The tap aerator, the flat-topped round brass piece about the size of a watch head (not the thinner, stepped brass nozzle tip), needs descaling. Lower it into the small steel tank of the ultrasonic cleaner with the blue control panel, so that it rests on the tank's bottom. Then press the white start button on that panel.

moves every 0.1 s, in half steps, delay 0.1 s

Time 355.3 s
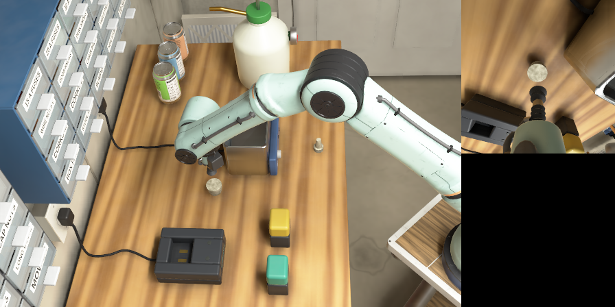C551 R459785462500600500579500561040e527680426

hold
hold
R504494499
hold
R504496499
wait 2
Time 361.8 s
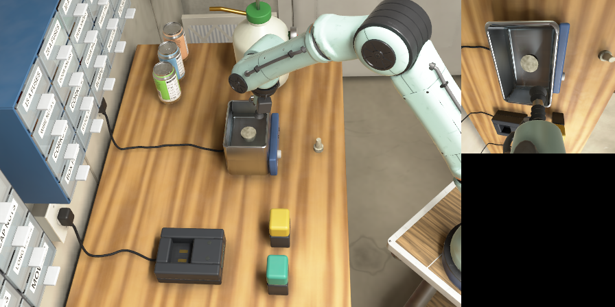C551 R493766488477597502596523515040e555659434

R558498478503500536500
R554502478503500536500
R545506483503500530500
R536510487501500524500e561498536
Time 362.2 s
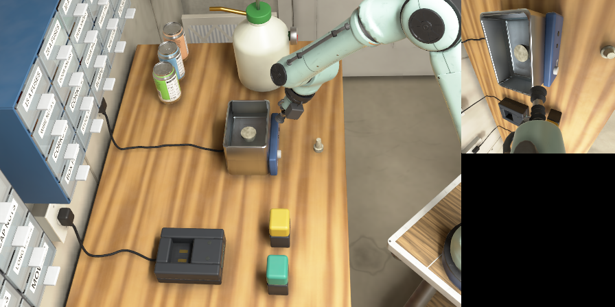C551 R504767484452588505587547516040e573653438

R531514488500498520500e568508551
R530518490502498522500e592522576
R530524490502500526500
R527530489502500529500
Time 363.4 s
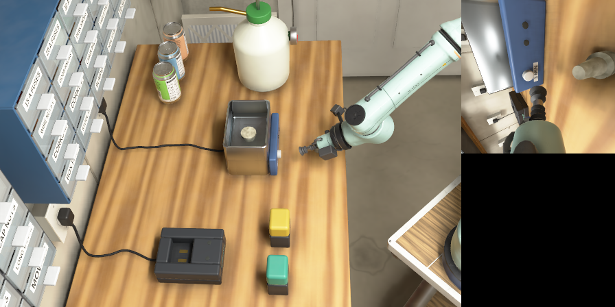C551 R515794479414550507550584519040e622701487

hold
hold
R487502500e474494502
R470506500e450492504
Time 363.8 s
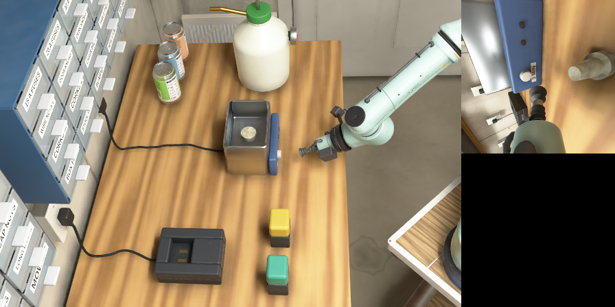C551 R513794480414550507551584519040e620701487

R458508502e435492505
R456510501e432494504
R463508501e446496502
R476504501e462496499
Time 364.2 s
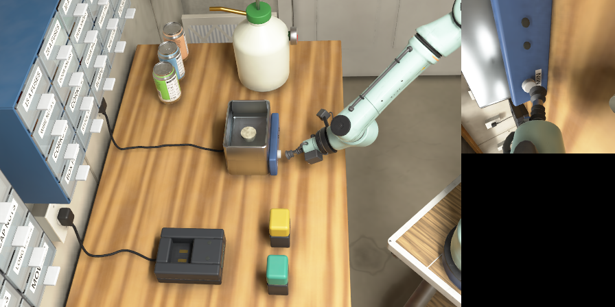C551 R504797480414550507551584519040e607700488

R484502499e470496498
R487502500e476496498
R491500502e484498499
R497498500501500502500e492498499
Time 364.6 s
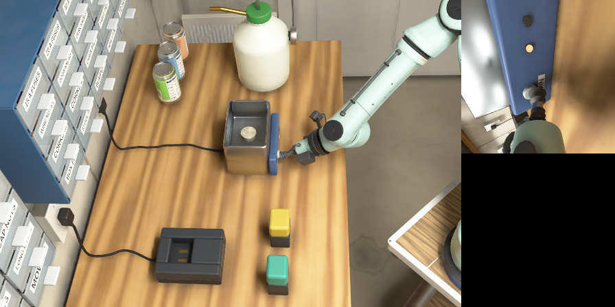C551 R501798480414550507551584519040e602699488

Re497498500
hold
R502496499
R514492499e505488494
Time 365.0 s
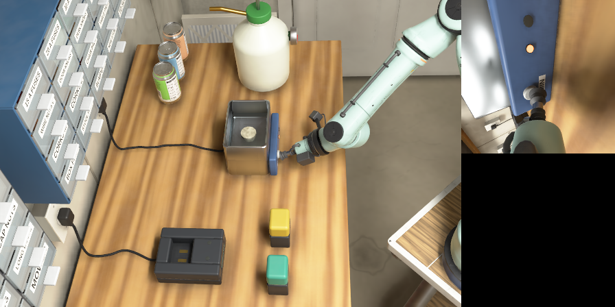C551 R501798480414550507550584519040e602699488

R530486497e510472487
R548472496500500497500e515444473
R556454494499500493500
R546432495500500490500
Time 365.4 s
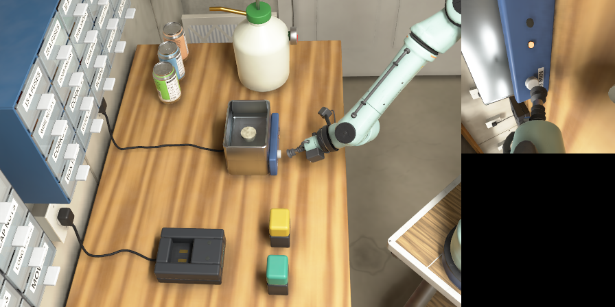C551 R510792480415552507552583519040e606688482

R530416497499500488500
R519410498497500487500
R509408498499500486500
R503414498499500488500
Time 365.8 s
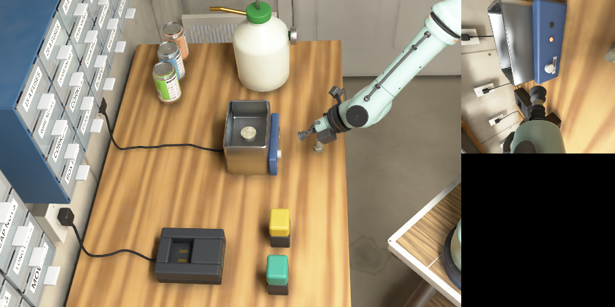C551 R514772479421560507561577518040e609666465

R502424499498500491500
R503444500
R503464500500500497500
R503480500
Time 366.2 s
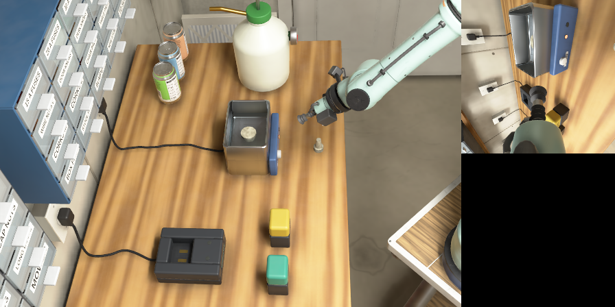C551 R515760479424564507564574517040e613658455

hold
hold
hold
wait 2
R500500500
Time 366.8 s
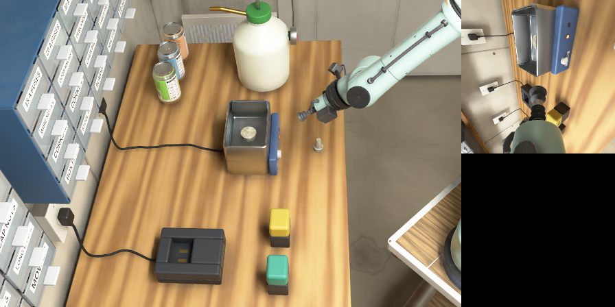C551 R515759479424564507564574517040e613658454

hold
hold
hold
hold
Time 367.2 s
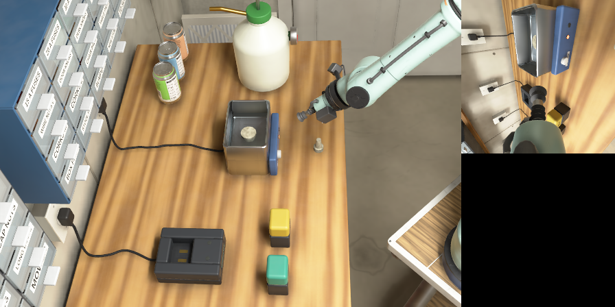C551 R514760479424564507564574517040e613658455

hold
hold
hold
hold
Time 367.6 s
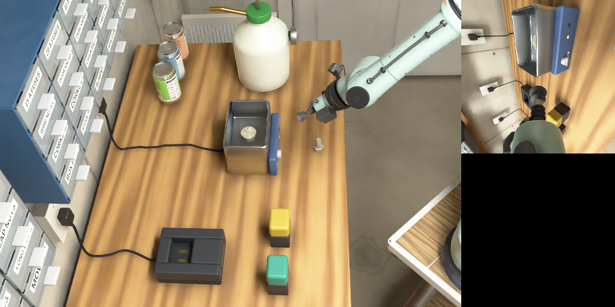C551 R514760479424564507564574517040e613658455

hold
hold
hold
hold
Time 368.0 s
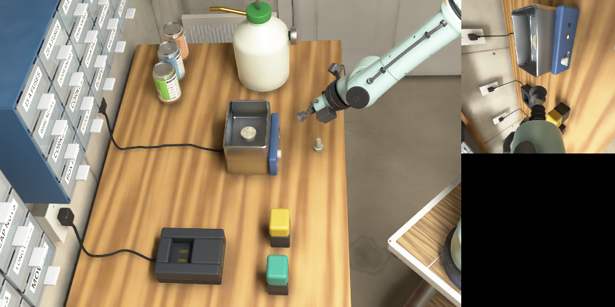C551 R514760479424564507564574517040e613658455

done
